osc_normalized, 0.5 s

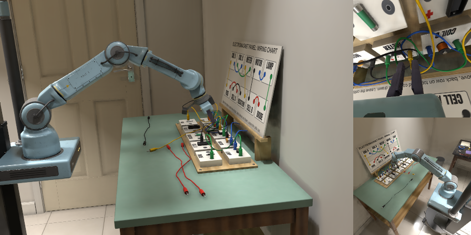R 787 22 894, 42 -1 -91, 4 100 1, 16. Base. Camera 469 -1476 1304, 10 96 -25, 99 -12 -6

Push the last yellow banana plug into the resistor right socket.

[-0.218, 0.001, 0.208, -0.011, 0.527, 0.186, 0.42, 0.000, 0.000, 0.000]
